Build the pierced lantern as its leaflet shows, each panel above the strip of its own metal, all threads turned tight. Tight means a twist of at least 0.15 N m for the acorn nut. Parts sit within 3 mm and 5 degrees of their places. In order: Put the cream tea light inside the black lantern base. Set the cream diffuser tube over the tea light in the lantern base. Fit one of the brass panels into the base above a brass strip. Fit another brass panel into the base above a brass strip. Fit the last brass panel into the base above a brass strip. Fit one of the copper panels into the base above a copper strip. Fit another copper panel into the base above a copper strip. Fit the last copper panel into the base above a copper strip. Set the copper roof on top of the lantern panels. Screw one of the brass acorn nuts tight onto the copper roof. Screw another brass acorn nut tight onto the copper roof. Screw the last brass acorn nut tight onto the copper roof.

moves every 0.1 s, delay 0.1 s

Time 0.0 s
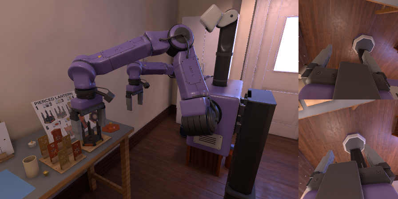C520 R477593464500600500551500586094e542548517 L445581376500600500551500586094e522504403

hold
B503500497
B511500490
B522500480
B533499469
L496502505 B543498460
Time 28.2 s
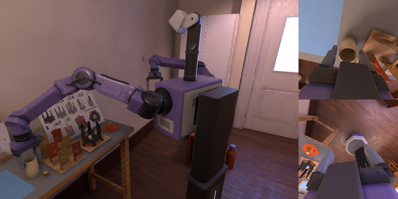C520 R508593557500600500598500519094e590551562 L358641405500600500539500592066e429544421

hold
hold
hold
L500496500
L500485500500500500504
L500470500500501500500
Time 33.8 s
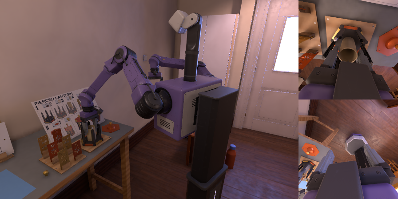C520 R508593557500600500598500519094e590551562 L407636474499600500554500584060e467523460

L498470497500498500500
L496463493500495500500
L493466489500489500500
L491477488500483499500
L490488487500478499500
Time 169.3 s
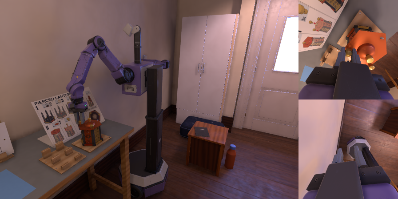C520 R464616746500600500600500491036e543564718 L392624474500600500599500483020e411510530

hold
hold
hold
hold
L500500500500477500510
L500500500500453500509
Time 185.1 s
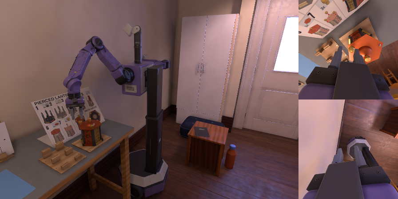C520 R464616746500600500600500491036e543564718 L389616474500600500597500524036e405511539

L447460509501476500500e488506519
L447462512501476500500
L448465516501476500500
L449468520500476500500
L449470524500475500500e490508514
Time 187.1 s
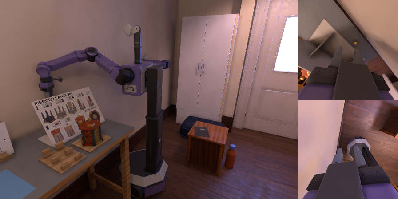C520 R464616746500600500600500491036e543565718 L325606520500600500486500599036e388528569

L515563524500476500500e496522524
L517564522500476500500e495524521
L517563520500477500500e495524518
L517559517500478500500e495524515
L515550515500481500500e496521512
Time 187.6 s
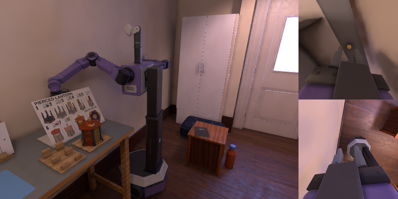C520 R464616746500600500600500491036e543565718 L330631529500600500455500589036e386538580

L513540512500485500500e497517508
L509527508500490501500e498512506
L505515504
hold
L500502501500499500500
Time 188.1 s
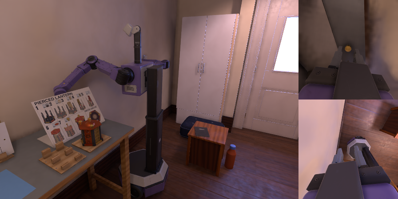C520 R464616746500600500600500491036e543565718 L335647534500600500437500578036e385545583

L500500500
hold
hold
L501508500501500500500
L501517501501499500500
L501522501
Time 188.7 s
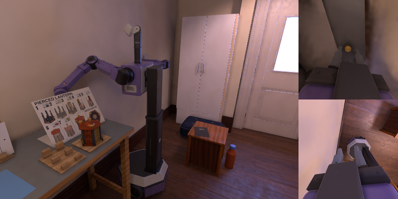C520 R464616746500600500600500491036e543564718 L335648534500600500437500577036e385545583

L500519501
L500512500
hold
hold
L500500500
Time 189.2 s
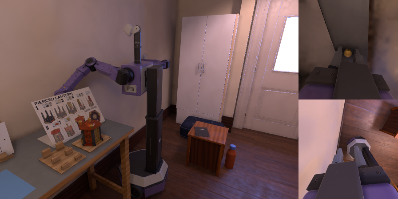C520 R464616746500600500600500491036e543564718 L335655534500600500436500577036e383549582

hold
hold
L500500500500500500464
hold
hold
hold
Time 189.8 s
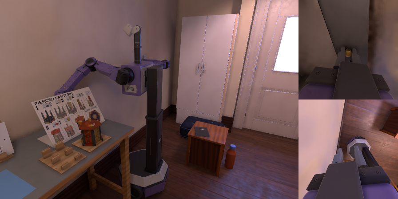C520 R464616746500600500600500491036e543564718 L336655534500600500436500577020e383549582

L499494499500498500500
L498483497500496500500
L497466493500491500500e506485501
L496451489500485500500e508478500
L494439486500480500500e510473498
L493434484500478499500e510471494
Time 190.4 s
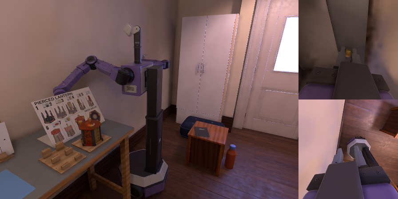C520 R464616746500600500600500491036e543565718 L335646533499600500429499571020e384544582

L494433483500477499500e511472492
L495433483500477499500e511473491
L497432483500479500500e512473490
L499432483500482500500e512473489
L501432482500485500500e513474488
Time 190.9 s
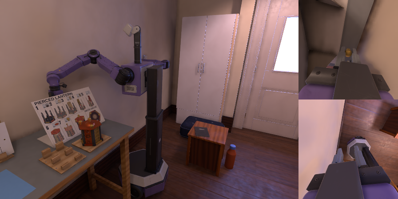C520 R464616746500600500600500491036e543565718 L332617526500600500410500544020e389532580

L504432481500486500500e513475486
L510436479500485500500e514476487
L519443476500484499500e515477488
L530458473500481499500e515481492
L540477471500479499500e513486497
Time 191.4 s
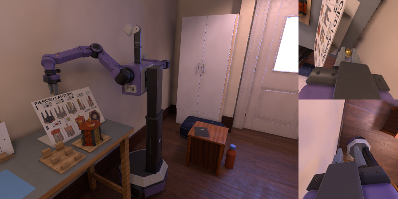C520 R464616746500600500600500491036e543565718 L334591518499600500403499525020e396521575

L548496471500477500500e511491502
L553510471500477500500e508494505
L557519471500477500500e505497504
L559523470500478499500e501499501
L559524470500478499500e498500497
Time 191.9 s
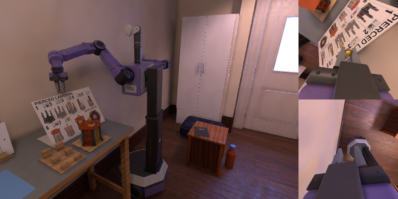C520 R464616746500600500600500491036e543565718 L355586505499600501401499490020e400517575

L559524470500478499500e496501493
L559525471500478499500e494501489
L560527473499477500500e492502486
L559529476499477500500e491503483
L559532479499477499500e489504480
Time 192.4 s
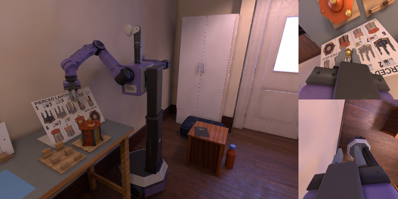C520 R464616746500600500600500491036e543565718 L381597494499600501409500458020e399517571

L558534482499477499500e488505477
L556535486500477499500e488506474
L550533490500479499500e489506474
L542529493499483499500e491506476
L531522496499488499500e493505481
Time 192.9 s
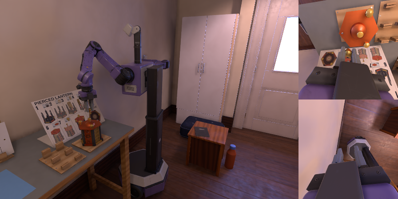C520 R464616746500600500600500491036e543565718 L405611487499600501429500430020e395518561

L519515498499493500500
L509509499500496500500
L503505499
L501503500
hold
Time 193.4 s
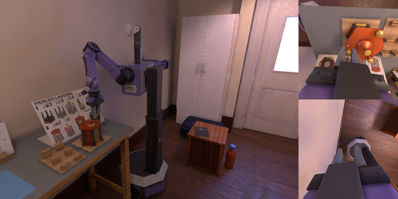C520 R464616746500600500600500491036e543564718 L414617486500600501437500422020e393519555

hold
L500500500
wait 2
L500501500
L501503500499500499500
L501505500
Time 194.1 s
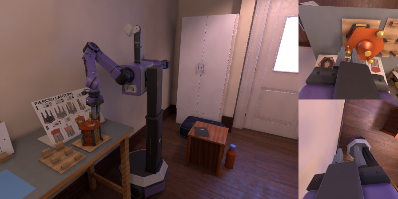C520 R464616746500600500600500491036e543564718 L414618486500600500438500422020e393520555

L501506500
L500507500
L500507500
L500507500
L500507500
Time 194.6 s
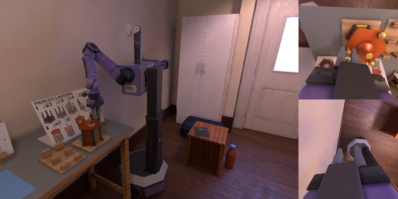C520 R464616746500600500600500491036e543564718 L414621486501600500438500422020e392520554

L500506500
L500505500
L500504500
hold
hold
